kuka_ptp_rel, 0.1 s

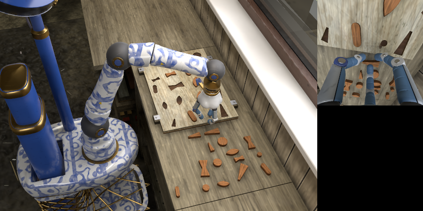R joints -18 18 -39 88 12 78 -2, 496 -95 861, 0 1 -100, 94 -34 0, 26, tips 0 -21 147, 18 10 147, -18 10 147. Torso joints 273. Base. Camera 90 -921 1943, 16 64 -75, 97 -25 0

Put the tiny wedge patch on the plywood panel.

PTP_REL {A1 2.72, A2 0.81, A3 -0.37, A4 -0.81, A5 0.53, A6 0.29, A7 -2.61}
GRIP(26.0)
